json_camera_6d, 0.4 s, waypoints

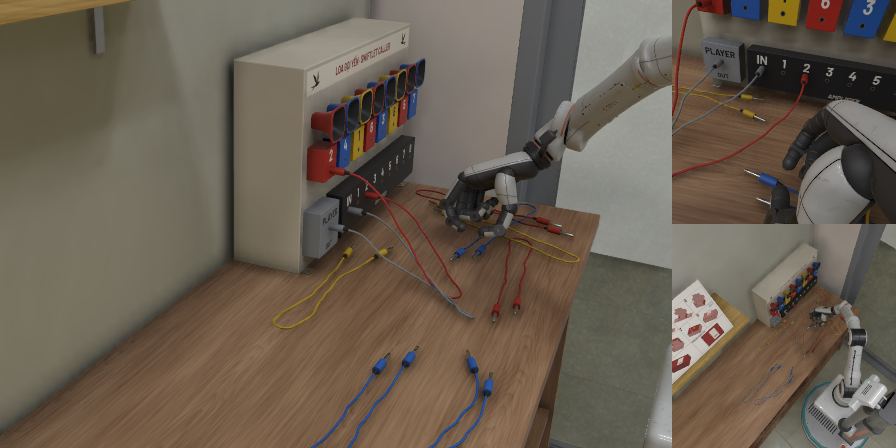R 267 24 1696, -27 96 -4, -88 -22 43, 11, tips 24 44 155, 25 90 157, 9 62 105, -14 57 94, -30 55 85. Base. Camera 684, 4 -93 -37
{"arm": {"position": [0.267, 0.024, 1.696], "rotation": [-0.400, -0.152, -0.904, -0.877, -0.222, 0.425], "gripper": 0.011, "thumb": [0.024, 0.044, 0.155], "index": [0.025, 0.090, 0.157], "middle": [0.009, 0.062, 0.105], "ring": [-0.014, 0.057, 0.094], "little": [-0.030, 0.055, 0.085]}, "base": [0.000, 0.000, 0.000]}

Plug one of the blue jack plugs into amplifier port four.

{"arm": {"position": [0.246, 0.061, 1.698], "rotation": [-0.427, -0.160, -0.890, -0.860, -0.232, 0.454], "gripper": 0.011, "thumb": [0.024, 0.044, 0.155], "index": [0.024, 0.090, 0.157], "middle": [0.009, 0.062, 0.105], "ring": [-0.014, 0.058, 0.094], "little": [-0.030, 0.055, 0.085]}, "base": [0.000, 0.000, 0.000]}
